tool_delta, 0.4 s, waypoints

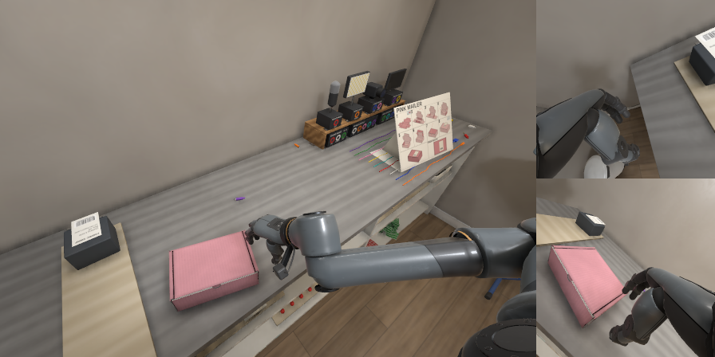R -10 522 333, -9 99 9, -69 -13 71, 63, tips 17 7 123, 27 87 124, 6 86 125, -16 87 121. L -709 491 151, 29 94 -18, 77 -34 -54, 51, tips 16 -13 123, 27 -81 125, 6 -81 125, -16 -81 121. Base. Camera 1476, 0 65 76, 100 0 0

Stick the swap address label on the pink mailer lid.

R498500501500500500499t500500500i500500500m500500500r500500500 L504500499500500500500t500500500i500500500m500500500r500500500 B518498379
